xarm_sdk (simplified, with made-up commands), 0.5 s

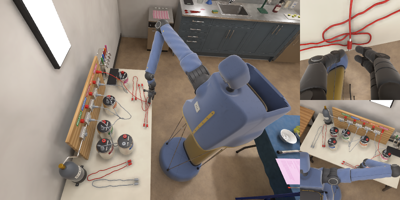R 290 -540 80, -1 0 -100, -57 -82 0, 28, tips 0 -26 176, 15 24 178, -15 25 178. Base. Camera 657 349 1460, -21 -53 -82, -95 29 6
arm.set_servo_cartesian([289.6, -540.1, 80.3, 179.8, 0.5, -34.4])
arm.set_gripper_position(157)
arm.move_thumb(0.0, -26.1, 176.3)
arm.move_index(15.2, 24.5, 178.3)
arm.move_middle(-15.2, 24.6, 177.8)
base.move(0.0, 0.0, 0.0)

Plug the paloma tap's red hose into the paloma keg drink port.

arm.set_servo_cartesian([290.0, -540.7, 68.9, 180.1, 0.4, -32.0])
arm.move_thumb(0.0, -25.9, 176.2)
arm.move_index(15.2, 25.0, 178.2)
arm.move_middle(-15.2, 24.6, 177.9)
base.move(-0.1, 0.0, 0.0)
